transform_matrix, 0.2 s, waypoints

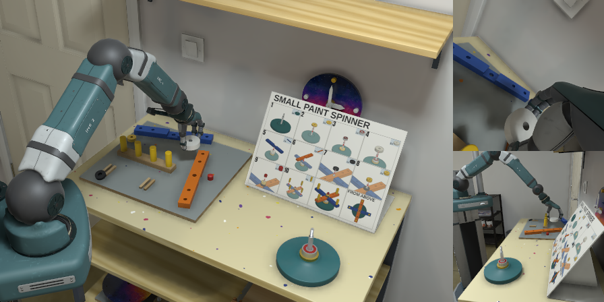R 496 504 100, 0 0 -100, 68 74 0, 54, tips 16 11 124, 21 80 125, 4 80 125. Camera 171 -995 1135, 23 78 -57, 96 -27 2
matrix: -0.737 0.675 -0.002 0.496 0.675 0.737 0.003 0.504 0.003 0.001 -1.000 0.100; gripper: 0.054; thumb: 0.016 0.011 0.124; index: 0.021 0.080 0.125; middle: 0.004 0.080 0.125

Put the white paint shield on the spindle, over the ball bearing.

matrix: -0.679 0.735 -0.002 0.530 0.735 0.679 0.003 0.458 0.004 0.000 -1.000 0.117; gripper: 0.039; thumb: 0.016 0.025 0.123; index: 0.021 0.071 0.124; middle: 0.004 0.074 0.124
